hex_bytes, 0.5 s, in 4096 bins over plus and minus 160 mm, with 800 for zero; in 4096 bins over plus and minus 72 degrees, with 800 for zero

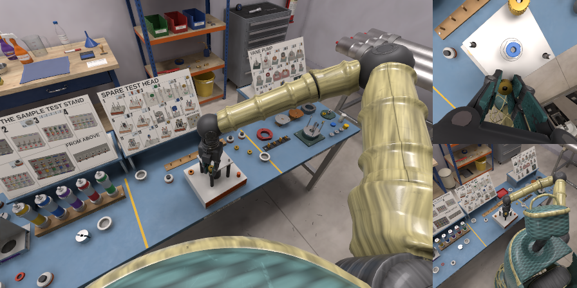R -21 680 481, 0 100 0, 94 0 -34, 22. Head -16 48. Camera 883, 0 74 67, 100 0 0

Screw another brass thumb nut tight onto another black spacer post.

80480A8008007FF7FBB1C800800
